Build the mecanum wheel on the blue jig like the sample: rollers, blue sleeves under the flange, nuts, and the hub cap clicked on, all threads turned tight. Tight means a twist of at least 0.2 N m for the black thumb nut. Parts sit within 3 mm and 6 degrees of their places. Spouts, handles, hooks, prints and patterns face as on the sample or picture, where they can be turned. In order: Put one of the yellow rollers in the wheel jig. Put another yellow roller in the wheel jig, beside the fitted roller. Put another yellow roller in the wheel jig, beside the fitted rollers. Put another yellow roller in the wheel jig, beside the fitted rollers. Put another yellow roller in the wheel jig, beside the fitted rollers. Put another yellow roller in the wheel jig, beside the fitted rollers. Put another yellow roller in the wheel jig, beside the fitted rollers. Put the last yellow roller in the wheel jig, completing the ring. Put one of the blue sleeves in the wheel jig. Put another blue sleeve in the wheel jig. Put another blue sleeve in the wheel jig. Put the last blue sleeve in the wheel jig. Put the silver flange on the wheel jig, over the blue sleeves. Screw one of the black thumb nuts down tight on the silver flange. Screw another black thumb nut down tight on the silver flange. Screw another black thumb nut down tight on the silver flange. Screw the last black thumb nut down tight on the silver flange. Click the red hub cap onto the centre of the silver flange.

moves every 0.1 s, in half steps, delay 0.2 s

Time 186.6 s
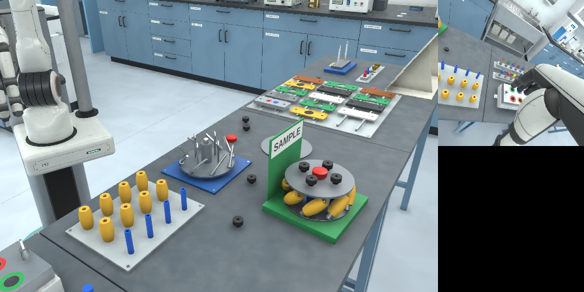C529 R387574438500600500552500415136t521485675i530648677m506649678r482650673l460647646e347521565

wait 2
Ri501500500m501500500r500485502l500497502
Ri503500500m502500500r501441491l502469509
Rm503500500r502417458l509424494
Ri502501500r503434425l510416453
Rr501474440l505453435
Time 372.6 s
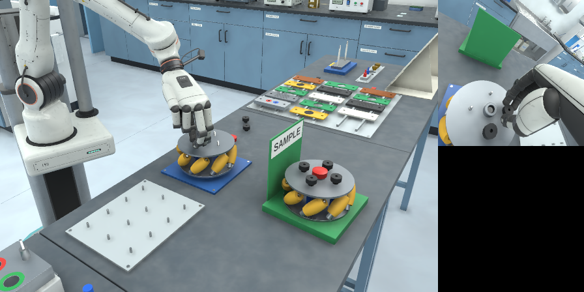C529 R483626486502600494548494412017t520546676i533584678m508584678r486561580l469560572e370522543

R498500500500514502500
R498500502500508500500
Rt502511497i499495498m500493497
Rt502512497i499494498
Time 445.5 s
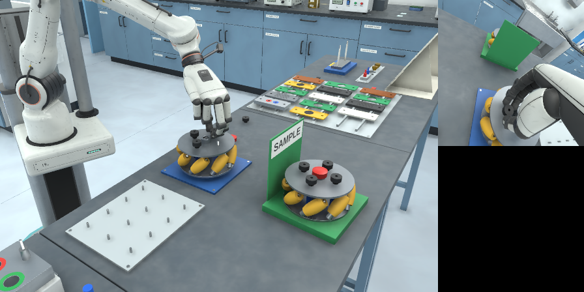C529 R496627503500600500550500413020t516544675i534585677m509586677r485561579l469559573e379525544

Rt501497500i500503500
Ri500502500
Rt502499500i500503500m500503500r500498503l500499502
R498498500500496500500t503500501i500503501m500503501r500497509l500499505
R498498500500472500500t503500501i500503501m500503501r500500507l502496506
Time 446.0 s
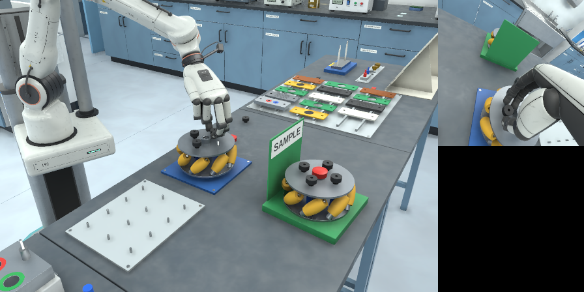C529 R496627503500600500549500413026t517541676i534588677m509589677r485561579l469559573e379525544

R498498500500446500500r500499504l501498507
R496496500502438498500t501500500i500501500r500500503l500500504
R498496500502448498500r500500503l500501504
R498496498500458498500t501499500r500500503
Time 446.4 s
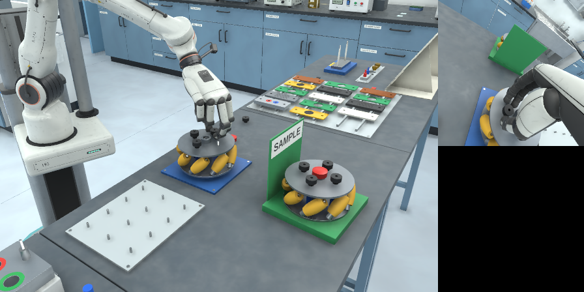C529 R496627503499600500566501425030t520541676i534592678m509592678r486558588l470555580e376524544

R498498500500462498500r500500503
R498498500502462498500l501499501
R498498498502462498500r500499502l501499501
R498498498502462498500
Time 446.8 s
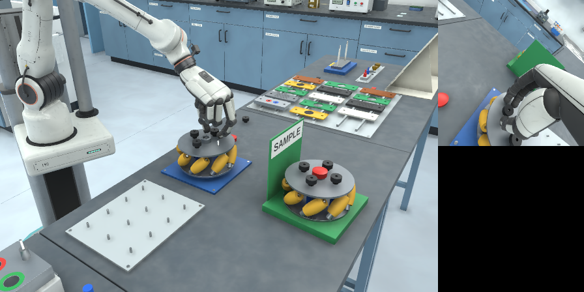C529 R496627503499600499588501453031t521540676i534592678m509592678r486558591l469556583e373523542

R498498500502464498500
R498498500502464500500
R498498500502462500500
R498496500502458498500
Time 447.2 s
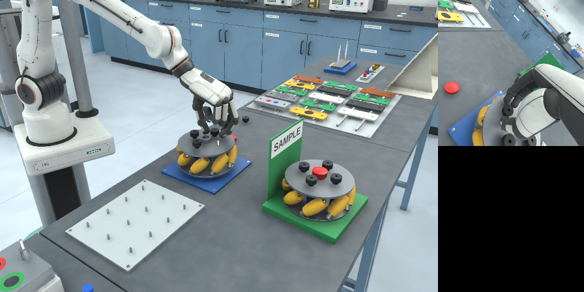C529 R496627503499600499598500479031t521540676i534592678m509592678r486557593l470555584e373524540

R498496502502452498500
R498498502502450500500
R498498500502452500500
R498498500502472500500
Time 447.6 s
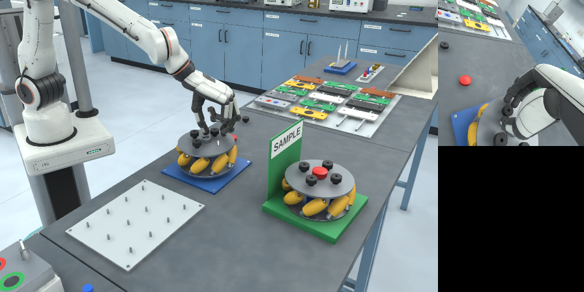C529 R496627503500600499599500511031t521540676i534592678m509592678r486557593l470555585e376525536

hold
R496498502502500500500
hold
hold
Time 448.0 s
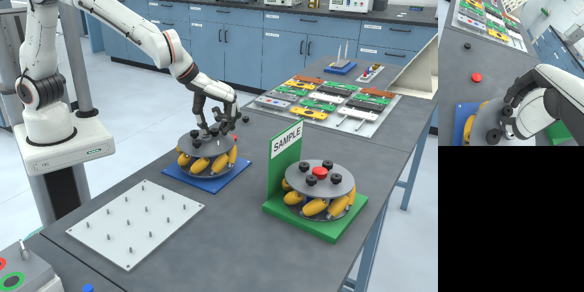C529 R496627503500600499594500533031t521540676i534592678m509592678r486557593l470555585e380527533

R498498500t500503500i500497500m500497500
Rt500505500i500496500m500495500
Ri500495500m500495500
R498498500t500499500i500495500m500495500
R500500500i500495500m500495500
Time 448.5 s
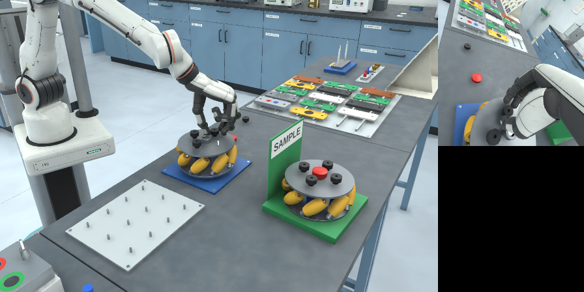C529 R496627503500600500594500533026t521542677i534590678m509589678r486557593l470555585e380527533

Ri500495500m500495500
Ri500495500m500495500
R496498500500502500500i500495500m500495500
R496498500500518500500t501507499i499498499m500498499
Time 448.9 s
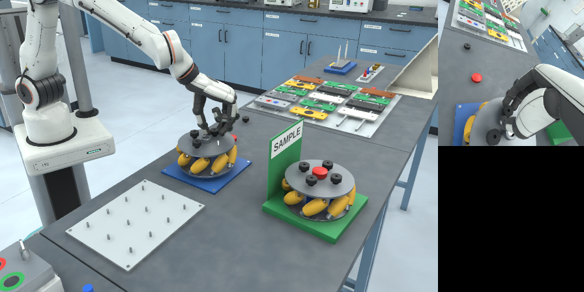C529 R496627503500600500594500533021t521541677i534583678m509583678r486557593l470555585e381527533

R496498500500536500500t502519495i498493497m500493496r500501497l500501497
R496498500500546500500t503530491i497488495m499488493r500500496l501500496
R496498498498548500500t505531490i497486495m499485493r500500496l501501496
R496496498498544498500t506531490i497486495m499484493r500500496l501501496
